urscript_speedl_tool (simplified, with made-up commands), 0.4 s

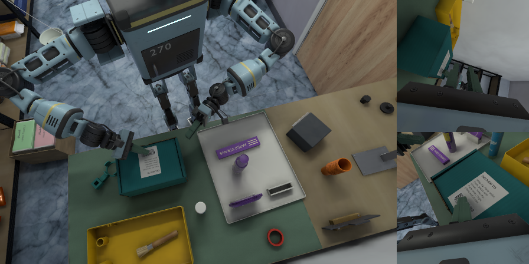R -245 810 237, 75 65 -13, -17 0 -98, 0. L -60 742 284, -58 12 -80, 0 -99 -14, 21. Base. Camera 940, -3 93 37, 100 3 0

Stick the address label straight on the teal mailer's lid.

right: speedl(in_tool([0.046, 0.050, -0.155, 0.00, 0.01, 0.00]), a=5)
right: rq_move(117)
left: speedl(in_tool([0.000, 0.000, -0.001, 0.00, 0.00, 0.00]), a=5)
left: rq_move(117)
set_base([0.000, 0.000, 0.000])
